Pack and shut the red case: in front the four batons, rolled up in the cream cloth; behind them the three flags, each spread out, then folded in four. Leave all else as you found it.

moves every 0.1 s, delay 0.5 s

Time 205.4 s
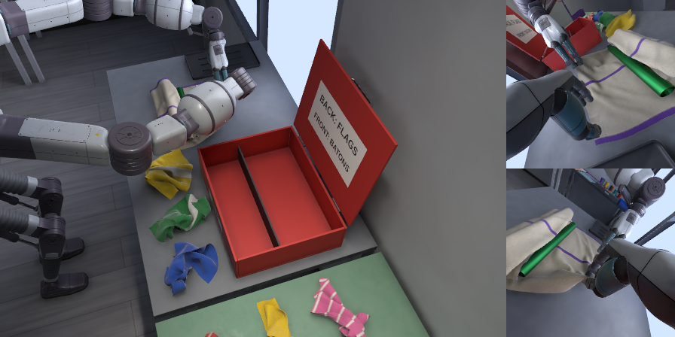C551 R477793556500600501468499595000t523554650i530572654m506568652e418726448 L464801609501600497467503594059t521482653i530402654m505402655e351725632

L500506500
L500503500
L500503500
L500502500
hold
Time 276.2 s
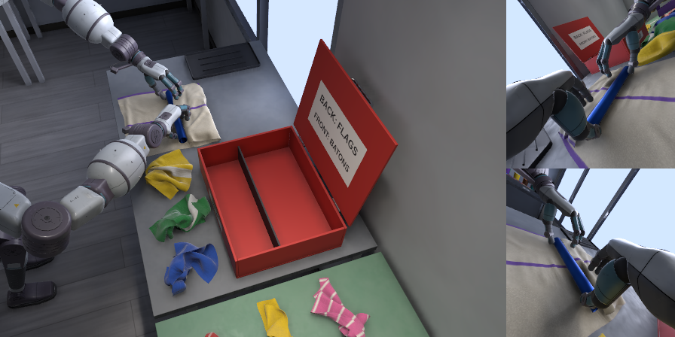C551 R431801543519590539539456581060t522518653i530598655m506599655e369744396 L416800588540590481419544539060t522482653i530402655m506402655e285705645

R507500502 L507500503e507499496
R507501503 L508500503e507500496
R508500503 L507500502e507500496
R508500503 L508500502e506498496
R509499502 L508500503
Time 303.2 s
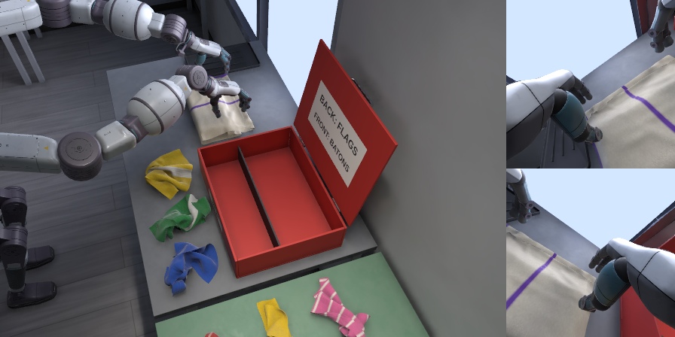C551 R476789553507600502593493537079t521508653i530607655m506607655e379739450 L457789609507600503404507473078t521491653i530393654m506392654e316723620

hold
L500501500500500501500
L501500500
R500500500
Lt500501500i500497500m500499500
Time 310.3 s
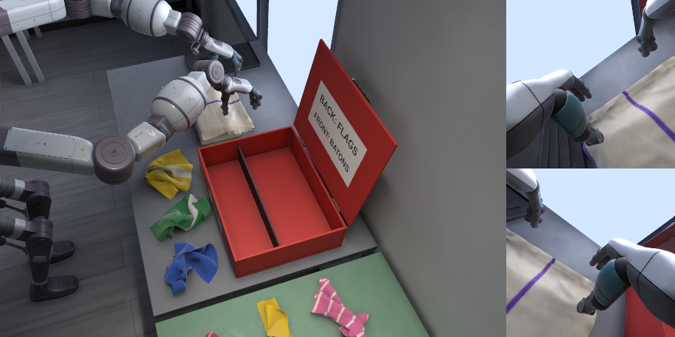C551 R488792559500600500592500539088t522505654i530615655m506612655e402741451 L470792612500600500404500474082t521492654i530392655m506388655e333724634

R503504499t500508500i500490500m500495500 L501504505500499500500t500493500i500505500m500505500
R504505499500501500500t500508500i500494500m500495500 L500504505500499500500t500498500i500504500m500505500
R504504499t500502500i500495500m500496500 L500504505500499500500t500502500i500501500m500501500
R503504499500501500500t500503500i500495500m500497500 L501504505500499500500t501494499i500505499m500504499
R503504499500501500500t500506499i500494499m500498499 L501504505500499500500t500499500i500501500m500502500
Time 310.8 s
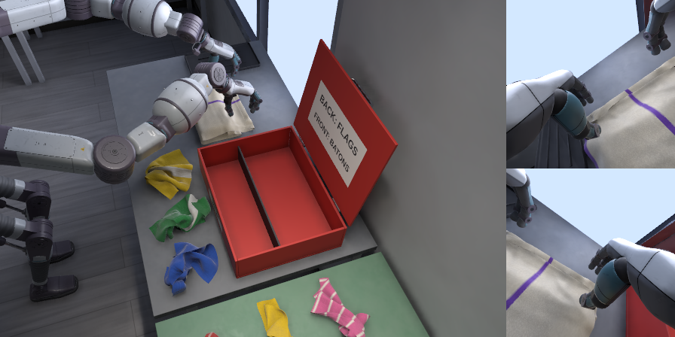C551 R490794559500600500593500538058t522519654i530599655m506595655e402742452 L470794614500600500404500472051t521478654i530407655m506405655e333725634

R504505499500502500500t500501500i500498500m500499500 L500505504500499500500t500496500i500503500m500502500
R504504498t500500499 L500504505t500501500i500498500
R503504498t500499500 L500504505500499500500i500499500
R503504499500501500500m500501500 L501504505t500501500
R504505499 L501505504500499500500
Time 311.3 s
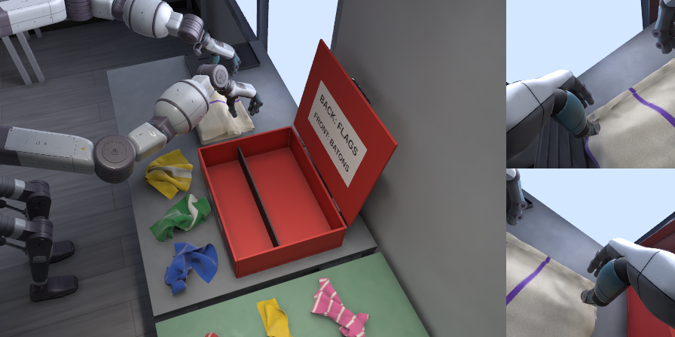C551 R492796558500600500593500536042t522526654i529589655m506589654e401743453 L470796616500600500404500470041t522473653i530412654m506410654e333726633

R504505499500501500500 L501505504500498500500
R504505498 L500504504
R503504499500501500500 L500503504
L500502503
hold
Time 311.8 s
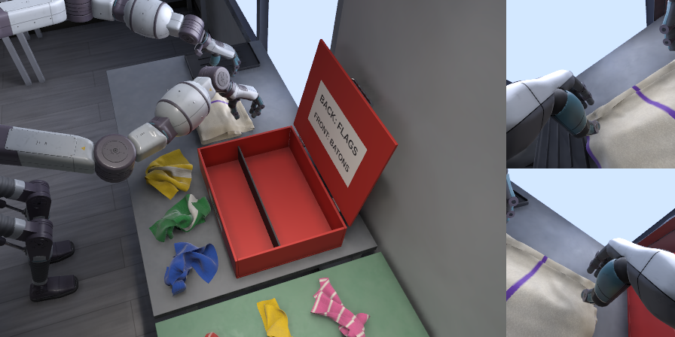C551 R493799557499600500594500534042t522527653i529589655m506589655e401743455 L470798619500600500405500469042t522473653i530411655m506411654e334727633

hold
hold
hold
R501504500500500499500 L501504500
R501508501 L501508501
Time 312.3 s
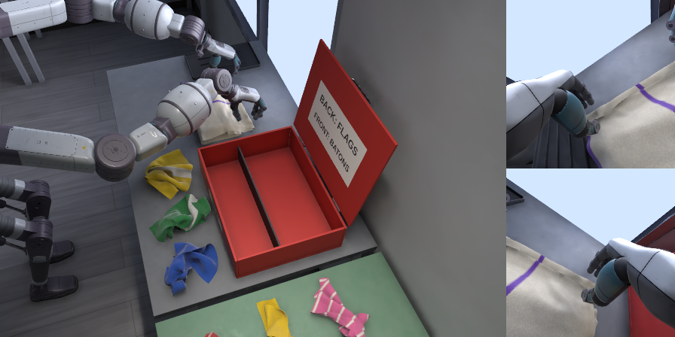C551 R495800557499600500594501533042t522527653i529589655m506590655e401744455 L471800620500600500405500468042t522473653i530411655m506411654e334728633

R501511501 L501510500501500499500e501502499
R502509501 L501509500e501502499
R502509501 L500509500e500502499
R501508501500500499500 L500509500
R500508501 L500508500
R500505500 L500506500
R500504500 L500504500
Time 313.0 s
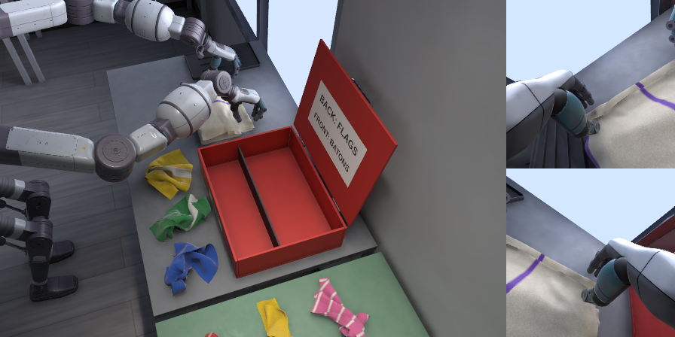C551 R495803557500600500594500533042t522527653i529589655m506590655e400745456 L471803620501600501405501468042t522473653i530411655m506411654e334729632

R500503500 L500503500
R500503500 L500504500
hold
hold
Rt500499500
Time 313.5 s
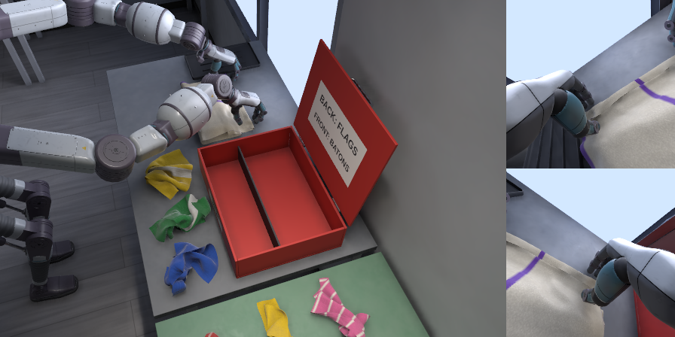C551 R496807557501600500594499533042t522527653i529589655m506590655e400747457 L471806621501600501405501468042t521474653i530411655m506411654e334730631

hold
L500503500
Rt500501500i500498500m500498500 Lt500498500i500501500m500501500
Rt500502500i500497500m500499500 Lt500495499i500503499
Rt500507499i500494499m500498499 Lt501488498i500507499m500503499
Rt500501500i501500500m500499500 Lt501483497i500510498m500505499
Ri500499500m500499500 Lt501487498
Rt500501500i500499500 Lt501487497i500509498m500506499
Rt501507499i500493499m500498500 Lt500495499i500504500
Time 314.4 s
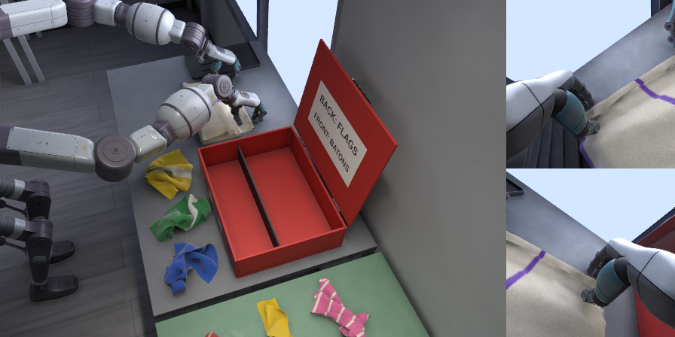C551 R495807557501600500594499533040t521527653i529588655m506589655e400747457 L471806620501600500405501468040t521473653i530412654m506411654e334730631

Rt501516497i500489498m500495499 Lt500499500
Rt502526493i500483495m500491497 Lt499504501i500499501m500501500
Rt502524492i500484495m500490497 Lt499504502m500501501
Rt501513496i500491497 Lt499504502i500497501
Rt501506499i500495499m500496500 Lt500500501i500500501m500502500
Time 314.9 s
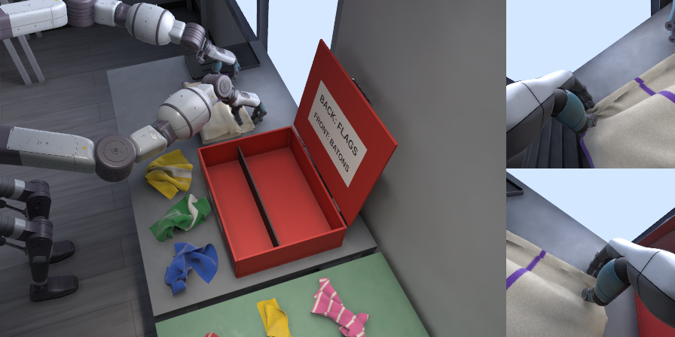C551 R495807558501600500594499533033t521531653i530583654m506587654e400747457 L471807620501600501405501468011t523454650i529425652m506419653e334731631

Rt500503500i499496500m500499501 L500501500t500498500i500502500m500503500
Ri499495499m500499501 Lt501493498i500506499m500504499
Rt500501501i500495500m500499501 Lm500504499
Rt500498502i500498500m500500501 Lt500497500i500503500m500502500
Rt500496502i500499500 L500500500t499502501i500499501
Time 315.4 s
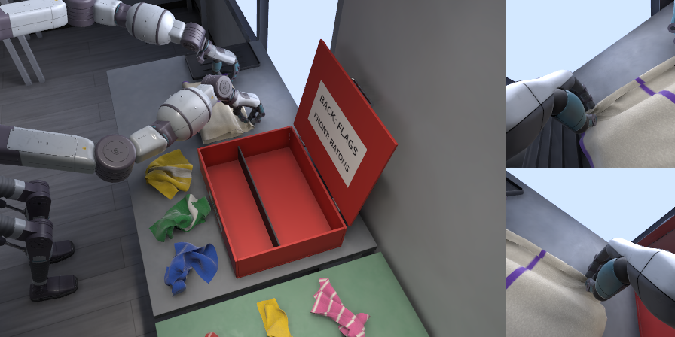C551 R496807557501600500594499533001t523552648i530571652m506576651e400747457 L471806620501600501405501468014t522457652i529423653m506421654e334730631

R500500500t500496501 Lt500498500i500502500m500501500
Rt500495501i500503501m500501501 Lt500496499i500503499m500502500
Rt499493502i500505502m500499501 Lt501491497i500506498m500504499
Rt500498501i500503501m500501501 Lt501491497i500507498m500504499
Rt500504499i500498499m500499499 Lt500494498i500505498
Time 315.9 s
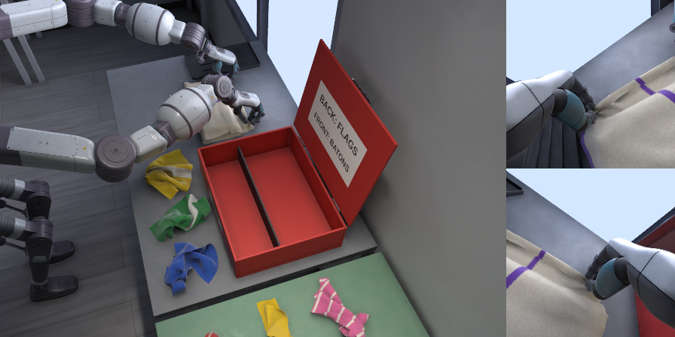C551 R496807557501600500594499533003t522549651i530569653m506575653e400747457 L471807620501600501405501468006t522453651i529428653m506425653e334730631

Rt501510498i500494498m500498499 Lt500495499i500504499
Rt501514496i500491497m500496498 Lt501489496i500508497m500503499
Rt502519492i500487495m500494497 Lt501486495i500510497m500504499
Rt502521491i500486494m500493497 Lt502481492i499514494m500505498
Ri499485494 Lt502480491i499515494m500505498
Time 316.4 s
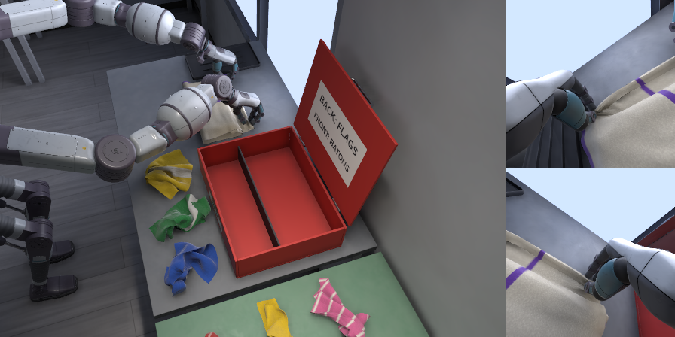C551 R496807557501600500594499533008t522545652i530572654m506575654e400747457 L471806620501600501405501468000t522450650i530430653m506429652e334730631

Rt503519492 Li499516494
Rt503519492i499484494 Lt503480492
Rm500498500 Li500517494m500503499
Rt504520492i500483494m501497500 Lt503479491m500504499
Rt503520491i499483493 Li500518493
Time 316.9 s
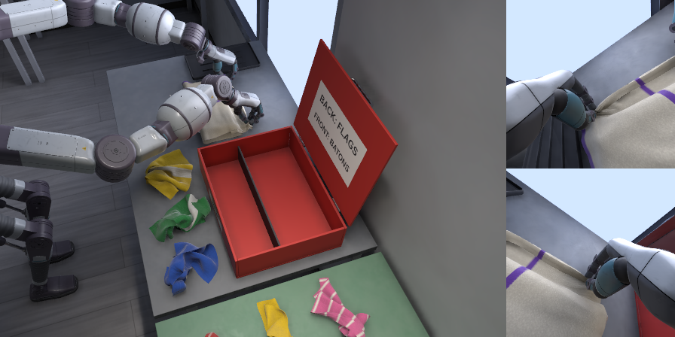C551 R496807557501600500594499533000t521554650i530570653m506568651e400747457 L471806620501600501405501468000t522448650i529430653m506433651e334730631

Rt503521491i498482493m500496499 Lt503478491m500504499
Ri498482493 Li500518493
hold
Lt503477490i499519492m501504498
Rt504522490i500481492 Lm501505498
Rm501496498
Lm500505498
hold
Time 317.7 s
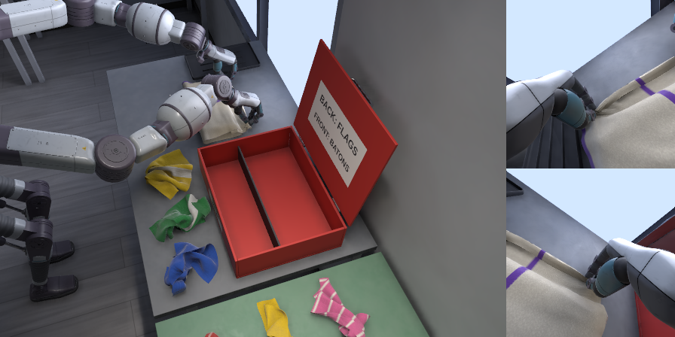C551 R495807557501600500594499533000t521554651i529569654m506567652e400747457 L471806620501600501405501468000t522447651i531430654m506434652e334730631

R499496499 L499497500
R495488498e503494491 L495489499
R491479497e504491486 L491482498
R488476496 L489477496
R487477495 L488477496
R487480495 L488479495
R486481496 L487481496
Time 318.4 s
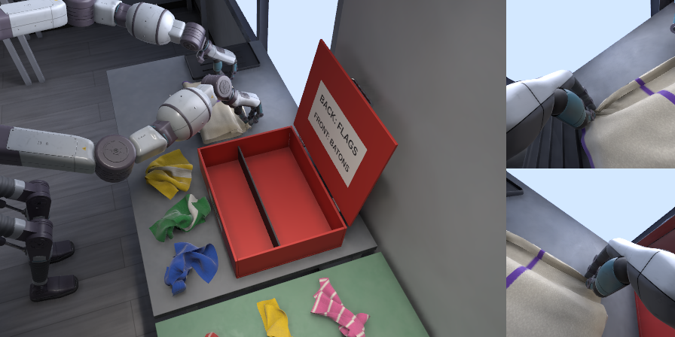C551 R495806557501600500594499533000t521554651i530569654m506567652e400746456 L471806620501600501405501468000t521447651i528430654m506434652e333730632

R485482495 L486482495e488488512
R484482495 L484481495e488488512
R484482494 L483482495e488489511
R483482494 L484482494
R483483494 L484484494
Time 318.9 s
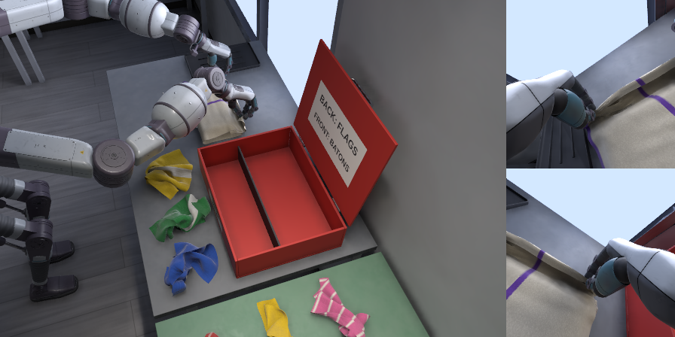C551 R489795555501600500594499533000t521554651i530569654m506567652e401743448 L465795618501600501405501468000t521447651i528430654m506434652e328725638

R482485493 L483485494
R482485494e501494486 L482485494
R481486493e501493485 L481485494500500500500
R480486493 L481486494
R480486493 L481487493
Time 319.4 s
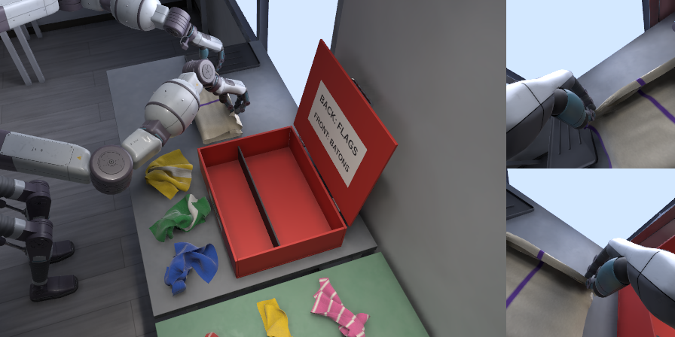C551 R481786552502600500594498533000t521554651i530569654m506567652e402741440 L457786615501600501405501468000t521447651i528430654m506434652e322720644

R480487493 L480488493e486493509
R480489493 L480489493e486491509
R479490492 L479489493
R478491492 L479490492
R478492492 L478492492
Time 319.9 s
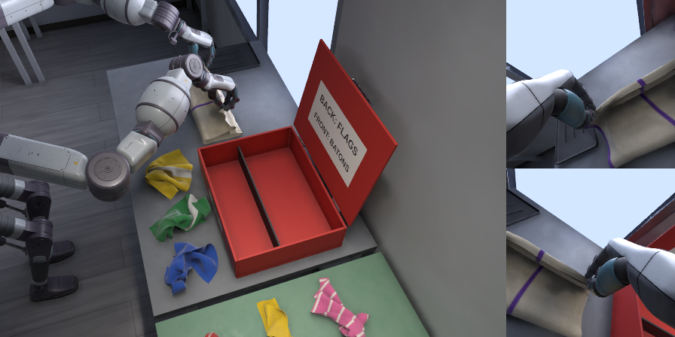C551 R471779549502600500594498533000t521554651i530569654m506567652e402739433 L448779612502600501405502468000t521447651i528430654m506434652e315717649

R478493492 L478494492
R477495492e498498488 L477496492
R477497492e498498487 L477497493
R477498491e498499488 L477498492
R480500493e498501492 L481500494
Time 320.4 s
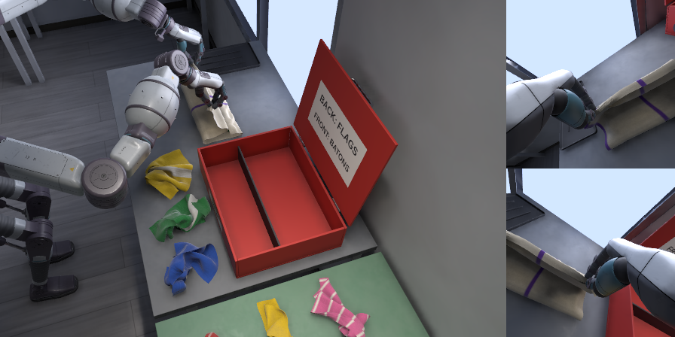C551 R461774545501600500594498533000t521554651i530569654m506567652e401739426 L437773609502600501405502467000t521447651i528430654m506434652e308714653

L490500496
hold
hold
hold
hold
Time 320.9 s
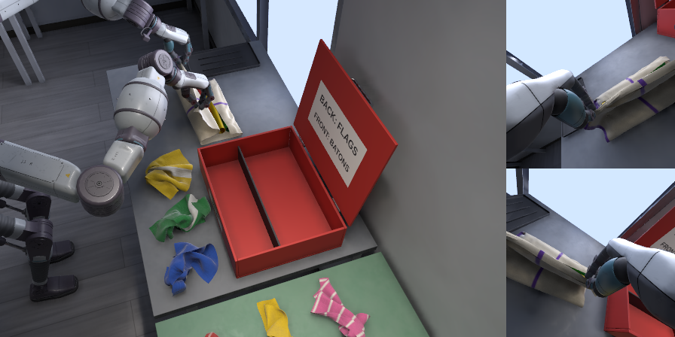C551 R449772541501600500594498533000t521554651i530569654m506567652e400739420 L426772605502600501405502468000t521447651i528430654m506434652e301714657

R490501497 L491500497
R481503493 L482502494e489497505
R476505491 L476505492
R476505492 L477506492
R477507492 L478508492
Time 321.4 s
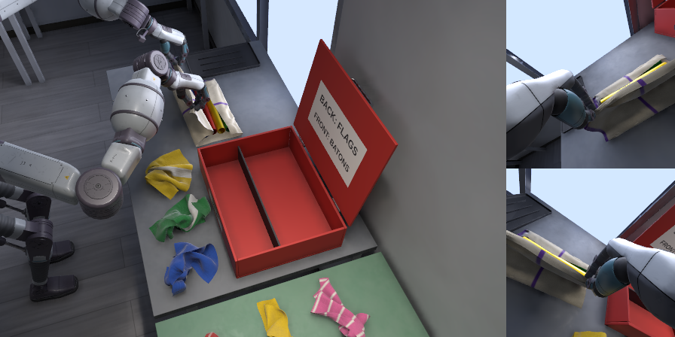C551 R448772541501600500594499533000t521554651i530569654m506567652e400739420 L424772604501600501405501468000t521447651i528430654m506434652e300714657

R478510492e495504489 L479509493
R479511493e495504490 L479510493
R479511493e495505491 L480511493
R479512493e495507491 L480513492
R480513492e495507491 L480514493
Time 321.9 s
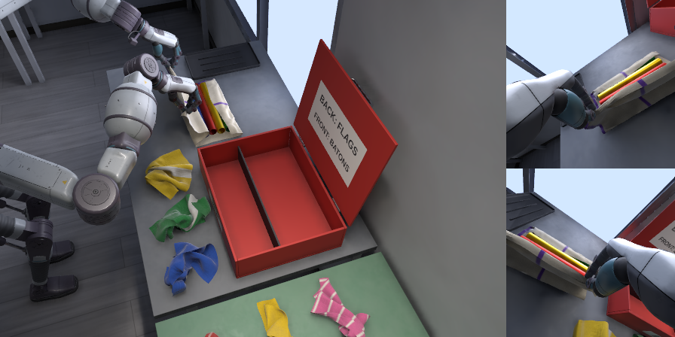C551 R438774538501600500594499533000t521554651i530569654m506567652e397742415 L415774601501600501405502467000t521447651i528430654m506434652e294715659

R481513493e495507492 L481513494
R481514494e495506492 L481514494
R481515494e494508492 L482515494
R481516493e494509492 L482516494
R482516493e494509493 L482516494
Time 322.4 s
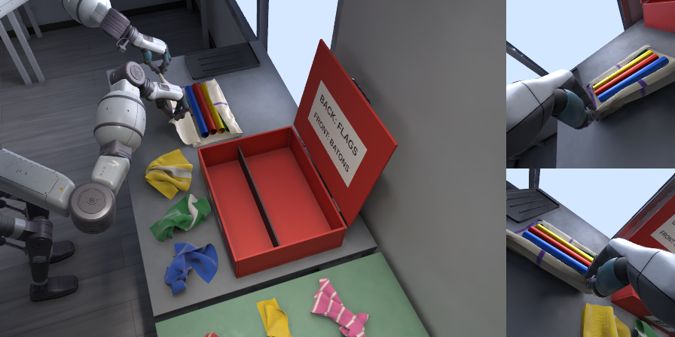C551 R428779534501600500594499533000t521554651i530569654m506567652e395745410 L405779597501600501405501468000t521447651i528430654m506434652e288717661

R482516494 L483516493
R483516495 L483517494
R483518494 L484518494
R484519494 L484518495
R485518495 L485519495
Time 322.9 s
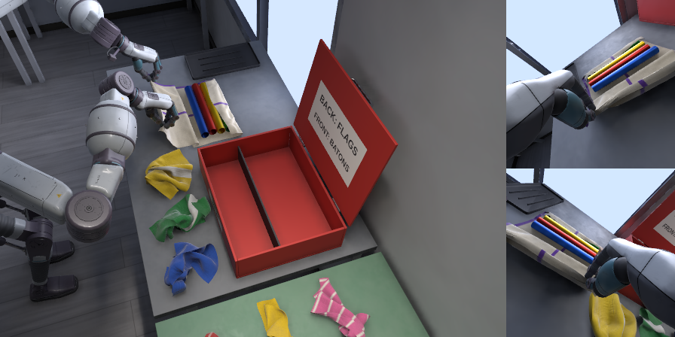C551 R418787531501600500594499533000t521554651i530569654m506567652e392749406 L396787594501600501405501468000t521447651i528430654m506434652e283720662

R486519495 L486519496e494506500
R486520495 L487521495e495507500
R487521495 L488520495e496506500
R488520496 L488520495
R493512498 L493512498
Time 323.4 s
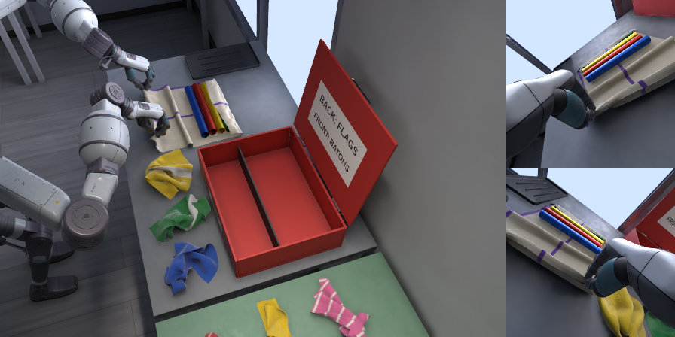C551 R410795528501600500594499533000t521554651i530569654m506567652e388754403 L387795591501600501405501468000t521447651i528430654m506434652e279724663

hold
R500500500 L500501500
hold
hold
R500500500
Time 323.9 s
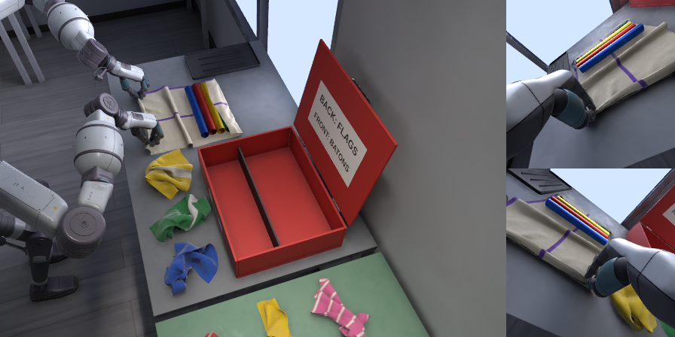C551 R403805525501600500594499533000t521554651i530569654m506567652e385758401 L381805589501600501405501468000t521447651i528430654m506434652e277727662

hold
R500501500 L500501501t503483493i501515494m500502499
R500502500 L500503501t502495499i501507498m500499501
R500502500 Lt500509502i501497500m500492502
R500502500 Lt500515502i500492500m500487502
Re501497499 Lt500521502i500486500m500484501
Lt500517501i500486501m500487501
Lt500509500i500492500
L501500499t500499500i500501500m500501500
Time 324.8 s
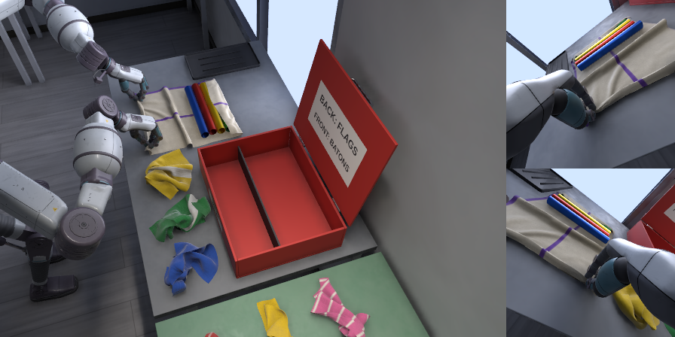C551 R403806525501600500594499533000t521554651i530569654m506567652e385759401 L381806589501600501405501468000t521448651i530430654m506434653e277727662

L505491499t500499500i500501500m500499500
L512480499499500501500t500501500i500499500
L520474498t500502500
L526477497499500502500
L529482496e528492493
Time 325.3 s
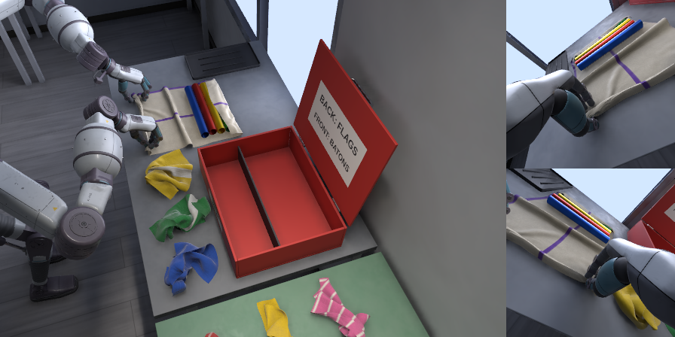C551 R403807525501600500594499533000t521554651i530569654m506567652e385758401 L381806589501600501405501468034t521470653i530415654m506415655e277727662

L532485497500500502500e529492493
L533487497500500502500e529494492
L533489496499500502500e528496491
L533490496e527497490
L533491496499500501500e527497489
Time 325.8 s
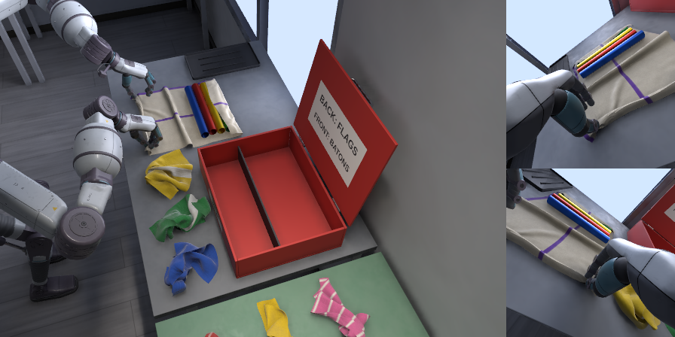C551 R403806525501600500594499533000t521554651i530569654m506567652e385758401 L389797588499600499405499468035t521470653i530414654m506414655e285724661

L533492497500500502500e528497488
L534493496500500502500e529497487
L535494496e527498487
L535495496499500501500e527498486
L534495497499500501500
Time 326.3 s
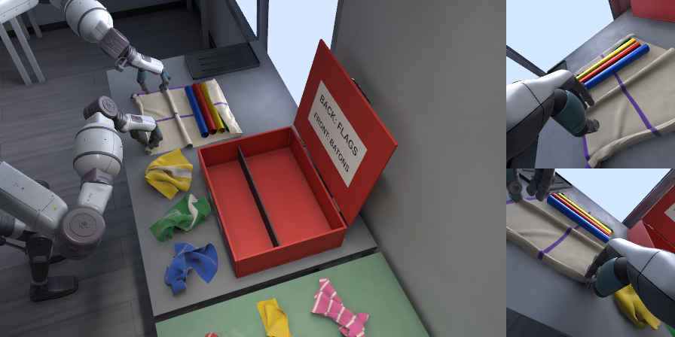C551 R403806525501600500594499533000t521554651i530569654m506567652e385758401 L405791586496600498406495468035t521470653i530414654m506414655e299722656

L534496497499500501500
L534497497500500501500
L534498497500500501500
L534499497500500501500e526498482
L535500497499500501500e526497481
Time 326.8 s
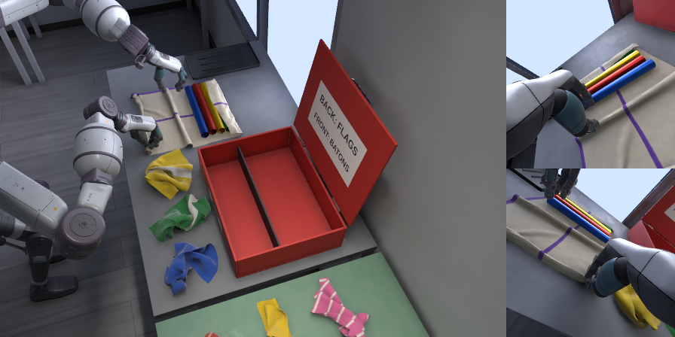C551 R403806525501600500594499533000t521554651i530569654m506567652e385758401 L423788584492600497406491468035t521470653i530414654m506414655e313721649

L535501497499500501500
L534502497500500501500
L533504497500500501500
L534505497500500501500
L534508497499500501500e524502475
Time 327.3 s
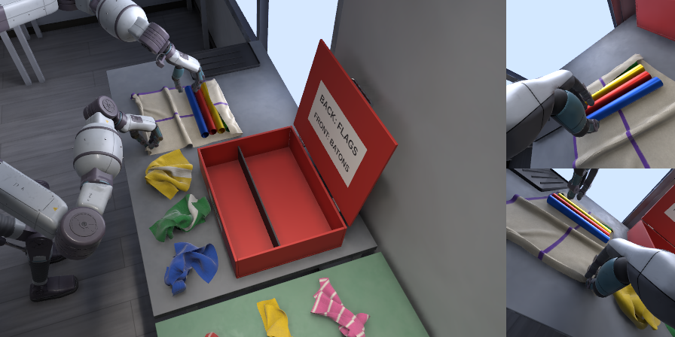C551 R403807525501600500594499533000t521554651i530569654m506567652e385758401 L440787583489599496406488468035t521470653i530414654m506414655e326720640

L533511497499500501500
L529515499500500501500
L524521500500500501500
L516517501
hold
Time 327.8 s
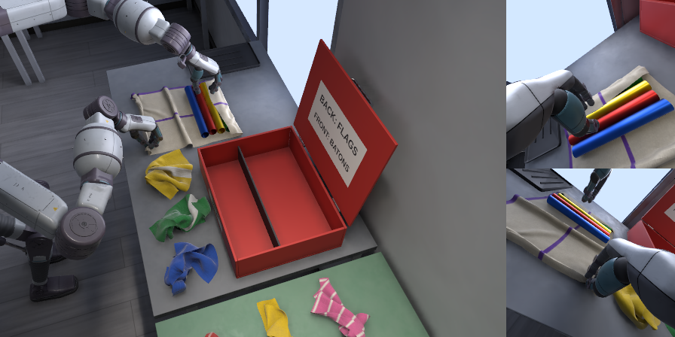C551 R403806525501600500594499533000t521554651i530569654m506567652e385758401 L457789581486599495406485468035t521470653i530414654m506414655e339722629

hold
hold
hold
hold
L502505500
